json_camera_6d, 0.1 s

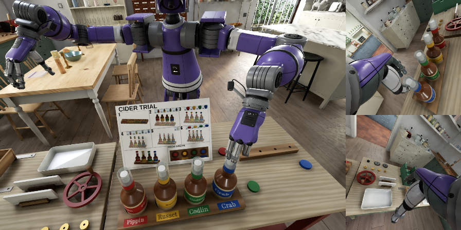R -510 -137 577, 3 78 62, -36 59 -72, 96, tips 15 -12 123, 21 106 124, 4 106 125, -13 107 122. L 186 110 465, 6 81 59, 54 -52 66, 33, tips 15 -23 125, 24 -71 126, 6 -71 126, -10 -40 65. Base. Camera 643, -4 -78 -62
{"right": {"position": [-0.510, -0.137, 0.577], "rotation": [0.934, 0.198, -0.298, -0.356, 0.592, -0.723], "gripper": 0.096, "thumb": [0.015, -0.012, 0.123], "index": [0.021, 0.106, 0.124], "middle": [0.004, 0.106, 0.125], "ring": [-0.013, 0.107, 0.122]}, "left": {"position": [0.186, 0.110, 0.465], "rotation": [-0.842, -0.276, 0.464, 0.537, -0.521, 0.664], "gripper": 0.033, "thumb": [0.015, -0.023, 0.125], "index": [0.024, -0.071, 0.126], "middle": [0.006, -0.071, 0.126], "ring": [-0.010, -0.040, 0.065]}, "base": [0.000, 0.000, 0.000]}

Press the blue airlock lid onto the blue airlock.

{"right": {"position": [-0.510, -0.137, 0.577], "rotation": [0.934, 0.198, -0.298, -0.356, 0.592, -0.723], "gripper": 0.096, "thumb": [0.015, -0.012, 0.123], "index": [0.021, 0.106, 0.124], "middle": [0.004, 0.106, 0.125], "ring": [-0.013, 0.107, 0.122]}, "left": {"position": [0.187, 0.099, 0.456], "rotation": [-0.842, -0.276, 0.464, 0.537, -0.520, 0.664], "gripper": 0.034, "thumb": [0.015, -0.022, 0.125], "index": [0.024, -0.071, 0.126], "middle": [0.006, -0.071, 0.125], "ring": [-0.010, -0.040, 0.066]}, "base": [0.000, 0.000, 0.000]}
